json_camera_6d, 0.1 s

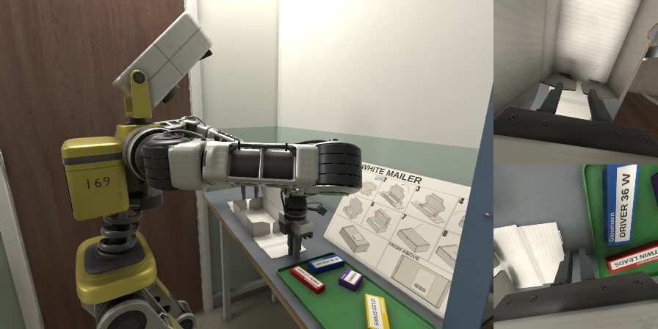R 145 271 738, 1 97 23, 41 20 -89, 14. L 15 143 1079, 3 97 24, -94 12 -33, 48. Base. Camera 455, -1 -97 -23
{"right": {"position": [0.145, 0.271, 0.738], "rotation": [0.913, -0.104, 0.395, 0.408, 0.200, -0.891], "gripper": 0.014}, "left": {"position": [0.015, 0.143, 1.079], "rotation": [0.352, 0.212, -0.911, -0.935, 0.116, -0.335], "gripper": 0.048}, "base": [0.000, 0.000, 0.000]}

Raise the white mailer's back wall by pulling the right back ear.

{"right": {"position": [0.144, 0.282, 0.744], "rotation": [0.913, -0.102, 0.395, 0.408, 0.200, -0.891], "gripper": 0.014}, "left": {"position": [0.016, 0.156, 1.084], "rotation": [0.352, 0.208, -0.912, -0.936, 0.095, -0.340], "gripper": 0.049}, "base": [0.000, 0.000, 0.000]}
